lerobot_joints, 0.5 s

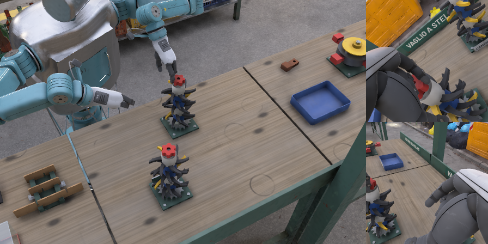R joints 124 54 -85 101 -62 59 -140, 517 -124 335, -24 58 -78, 93 38 0, 39, tips 15 10 124, 15 83 125, 6 44 74. L joints 112 37 -68 120 74 -99 70, 488 109 262, 0 0 -100, -99 15 0, 38, tips 15 -11 124, 17 -83 126, 7 -44 74. Torso joints 207. Base. Camera 1242 -624 1274, -43 47 -77, 74 67 0
{"right_j1.pos": 123.9, "right_j2.pos": 54.3, "right_j3.pos": -84.9, "right_j4.pos": 101.2, "right_j5.pos": -62.3, "right_j6.pos": 58.8, "right_j7.pos": -139.6, "right_grip.pos": 40, "right_thumb_x.pos": 15.2, "right_thumb_y.pos": 9.6, "right_thumb_z.pos": 124.3, "right_index_x.pos": 14.7, "right_index_y.pos": 83.1, "right_index_z.pos": 125.1, "right_middle_x.pos": 6.3, "right_middle_y.pos": 43.9, "right_middle_z.pos": 74.1, "left_j1.pos": 111.8, "left_j2.pos": 36.7, "left_j3.pos": -68.4, "left_j4.pos": 119.9, "left_j5.pos": 73.9, "left_j6.pos": -98.8, "left_j7.pos": 70.1, "left_grip.pos": 39, "left_thumb_x.pos": 15.0, "left_thumb_y.pos": -10.6, "left_thumb_z.pos": 124.3, "left_index_x.pos": 17.3, "left_index_y.pos": -82.9, "left_index_z.pos": 125.6, "left_middle_x.pos": 6.6, "left_middle_y.pos": -43.8, "left_middle_z.pos": 73.9, "t1.pos": 207.3, "forward.pos": 0.0, "left.pos": 0.0, "turn_left.pos": 0.0}

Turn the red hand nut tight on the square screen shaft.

{"right_j1.pos": 123.8, "right_j2.pos": 54.3, "right_j3.pos": -85.0, "right_j4.pos": 101.1, "right_j5.pos": -62.4, "right_j6.pos": 58.8, "right_j7.pos": -139.7, "right_grip.pos": 40, "right_thumb_x.pos": 15.3, "right_thumb_y.pos": 9.3, "right_thumb_z.pos": 124.3, "right_index_x.pos": 14.8, "right_index_y.pos": 82.5, "right_index_z.pos": 125.2, "right_middle_x.pos": 6.3, "right_middle_y.pos": 43.9, "right_middle_z.pos": 74.2, "left_j1.pos": 111.6, "left_j2.pos": 40.7, "left_j3.pos": -67.7, "left_j4.pos": 122.2, "left_j5.pos": 74.4, "left_j6.pos": -100.7, "left_j7.pos": 71.7, "left_grip.pos": 37, "left_thumb_x.pos": 15.1, "left_thumb_y.pos": -10.0, "left_thumb_z.pos": 124.2, "left_index_x.pos": 14.4, "left_index_y.pos": -78.8, "left_index_z.pos": 125.5, "left_middle_x.pos": 6.6, "left_middle_y.pos": -43.8, "left_middle_z.pos": 74.0, "t1.pos": 207.3, "forward.pos": 0.0, "left.pos": 0.0, "turn_left.pos": 0.0}
